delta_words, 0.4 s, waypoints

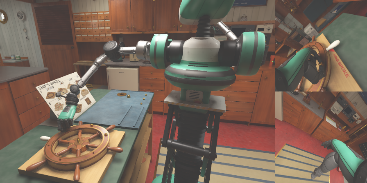R 550 87 1368, 0 100 0, 43 0 91, 96, tips 15 -12 123, 21 106 124, 4 106 125, -13 107 122, -28 104 102. L -389 486 755, 2 100 -2, 23 2 97, 4, tips 17 -33 106, 18 -59 108, 7 -45 63, -10 -43 56, -22 -42 51. Base. Camera 558, -1 34 94, 100 2 0

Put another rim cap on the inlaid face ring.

R right 0 L down 3 tipaway 0 close 4t500495497i501507496m500500500r500500500l501501501 B500500500
